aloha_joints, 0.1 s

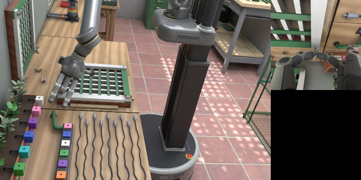R joints 3 73 56 99 -123 64 -5, 610 350 855, 41 3 -91, -1 100 3, 8, tips 0 -18 158, 30 109 169, 0 14 160, -30 108 169. Torso joints 850. Base. Camera 484 1468 1600, -16 -83 -54, -99 10 13
[0.047, 1.282, 0.977, 1.719, -2.140, 1.125, -0.081, 0.06, 0.000, -0.018, 0.158, 0.030, 0.109, 0.169, 0.000, 0.014, 0.160, -0.030, 0.108, 0.169, 0.850, 0.000, 0.000, 0.000]

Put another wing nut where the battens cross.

[0.042, 1.291, 0.969, 1.714, -2.149, 1.120, -0.071, 0.00, 0.000, -0.015, 0.157, 0.030, 0.115, 0.165, 0.000, 0.010, 0.159, -0.030, 0.108, 0.170, 0.850, 0.000, 0.000, 0.000]
